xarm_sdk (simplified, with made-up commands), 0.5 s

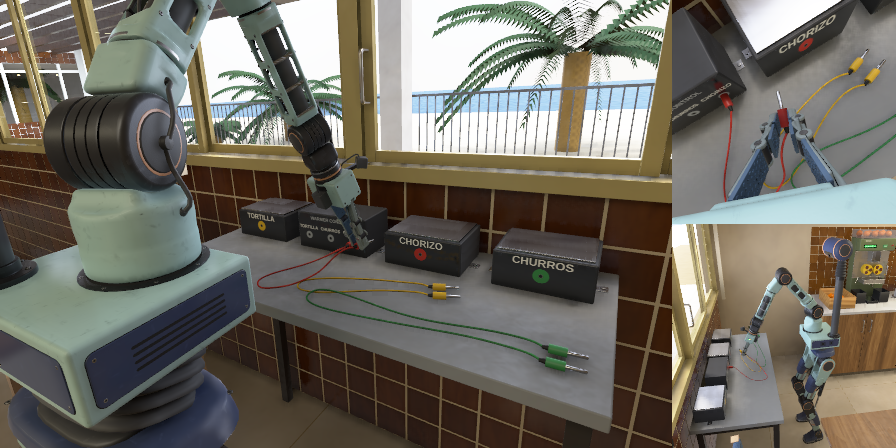R 546 -16 904, 38 -14 -91, -33 -94 1, 15. Base. Camera -241 -444 1238, 81 50 -31, 51 -86 -6
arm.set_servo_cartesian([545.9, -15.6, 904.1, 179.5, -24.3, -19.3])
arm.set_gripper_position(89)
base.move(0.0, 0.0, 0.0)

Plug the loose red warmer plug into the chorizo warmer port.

arm.set_servo_cartesian([578.4, -111.5, 869.2, 179.6, -24.2, -9.0])
arm.set_gripper_position(0)
